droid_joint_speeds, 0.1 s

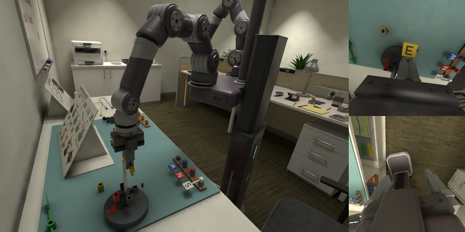R joints -4 -1 26 129 0 26 4, 304 -171 293, 0 0 -100, 0 -100 0, 94. L joints 91 42 33 77 0 28 72, 55 615 133, 0 0 -100, -30 -96 0, 4. Torso joints 792. Base. Camera -360 903 528, 58 -72 -39, -76 -65 6

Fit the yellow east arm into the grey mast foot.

[0.00, 0.00, 0.00, 0.00, 0.00, 0.00, 0.00, 0.00, -0.01, 0.24, -0.15, -0.28, 0.00, 0.19, 0.01, 1.00, 0.000, 0.000, 0.000, 0.00]
